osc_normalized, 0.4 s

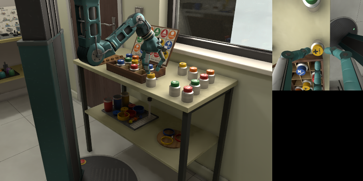R 321 158 81, 0 0 -100, -99 -11 0, 47, tips 0 -32 152, 27 16 153, -27 16 152. Base. Camera 233 -998 498, 1 91 -42, 100 -2 -1

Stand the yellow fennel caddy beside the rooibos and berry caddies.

[0.004, -0.010, -0.002, 0.003, 0.003, 0.015, 0.37, 0.000, 0.000, 0.000, 0.000, 0.000, 0.000, 0.000, 0.000, 0.000, 0.000, 0.000, 0.000]
